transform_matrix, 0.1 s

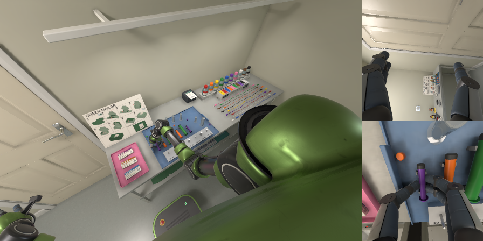R 557 -124 29, 0 0 -100, 1 -100 0, 7, tips 0 -13 144, 12 12 146, -12 11 146. L 467 483 388, 83 56 0, 0 0 -100, 126, tips 0 75 145, 12 -74 147, -12 -74 147. Base. Head -33 52. Camera 97 -41 899, 52 -34 -78, -55 -84 0
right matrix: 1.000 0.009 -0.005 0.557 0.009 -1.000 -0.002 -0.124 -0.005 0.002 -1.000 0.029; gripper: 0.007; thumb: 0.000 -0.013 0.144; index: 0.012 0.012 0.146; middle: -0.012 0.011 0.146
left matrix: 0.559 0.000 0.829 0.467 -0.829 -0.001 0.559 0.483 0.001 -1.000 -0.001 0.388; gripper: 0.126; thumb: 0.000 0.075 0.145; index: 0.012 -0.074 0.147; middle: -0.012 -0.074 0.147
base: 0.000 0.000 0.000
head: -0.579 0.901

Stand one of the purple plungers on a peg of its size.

right matrix: 0.999 0.009 0.037 0.557 0.010 -1.000 -0.009 -0.124 0.037 0.009 -0.999 0.036; gripper: 0.000; thumb: 0.000 0.004 0.136; index: 0.012 -0.002 0.141; middle: -0.012 -0.002 0.141
left matrix: 0.559 0.000 0.829 0.467 -0.829 -0.002 0.559 0.483 0.002 -1.000 -0.001 0.388
